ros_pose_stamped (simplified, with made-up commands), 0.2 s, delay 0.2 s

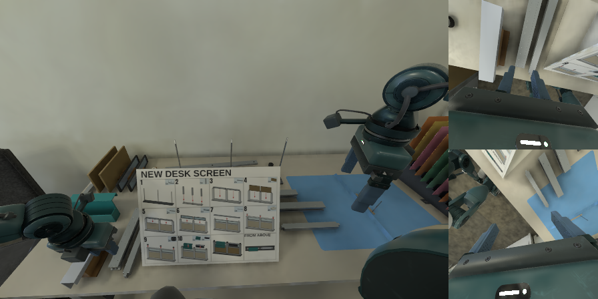R 268 -373 309, -1 0 -100, 77 -64 0, 110. L 401 222 105, 13 -4 -99, -24 -97 0, 35. Base. Head -17 35. Camera 114 -26 581, 78 -24 -57, -29 -96 0
right_pose: {position: {x: 0.2681, y: -0.3733, z: 0.3094}, orientation: {x: -0.904, y: -0.427, z: 0.004, w: 0.000}}
right_gripper: {position: 0.1100}
left_pose: {position: {x: 0.4014, y: 0.2224, z: 0.1054}, orientation: {x: 0.990, y: -0.121, z: 0.068, w: 0.010}}
left_gripper: {position: 0.0346}
base: {forward: 0.0000, left: 0.0000, turn_left: 0.000}
head: {pan: -0.299, tilt: 0.612}

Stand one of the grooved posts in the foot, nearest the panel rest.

right_pose: {position: {x: 0.2652, y: -0.3669, z: 0.2942}, orientation: {x: -0.963, y: -0.271, z: 0.004, w: 0.001}}
left_pose: {position: {x: 0.4050, y: 0.2306, z: 0.0808}, orientation: {x: 0.990, y: -0.122, z: 0.070, w: 0.009}}
base: {forward: -0.0001, left: 0.0001, turn_left: 0.000}
